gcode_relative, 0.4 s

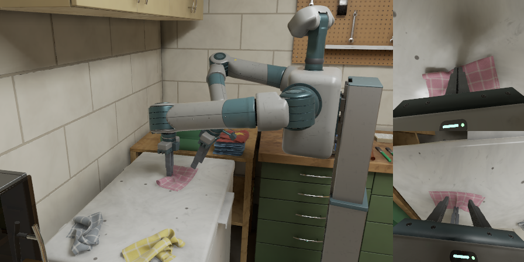R 497 23 94, 42 0 -91, 1 100 0, 61. L 637 23 15, -1 0 -100, 0 -100 0, 2. Base. Camera -35 1243 665, 38 -87 -30, -91 -40 1

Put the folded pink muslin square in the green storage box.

T2 G91 G1 X-2.4 Y-0.4 Z15.2 A0.1 B1.6 C0.0 S0.0
